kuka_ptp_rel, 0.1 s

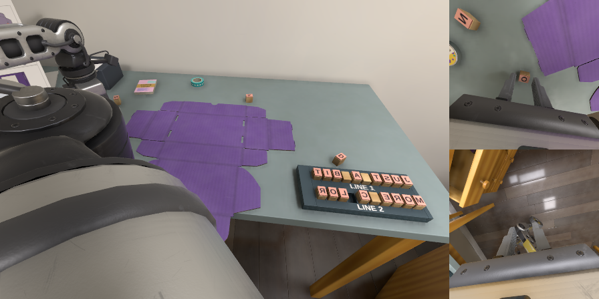R joints 94 97 -80 133 -81 100 -101, 271 -370 113, 0 0 -100, -68 -73 0, 34. L joints 83 134 -93 99 -87 81 -26, 85 630 37, 0 0 -100, 15 -99 0, 34. Torso joints 311. Base. Head 54 46. Camera 87 66 385, 41 57 -72, 81 -58 0

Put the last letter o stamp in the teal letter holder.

L: PTP_REL {A1 0.05, A2 -0.14, A3 -0.58, A4 -0.13, A5 -0.12, A6 -0.48, A7 0.07}
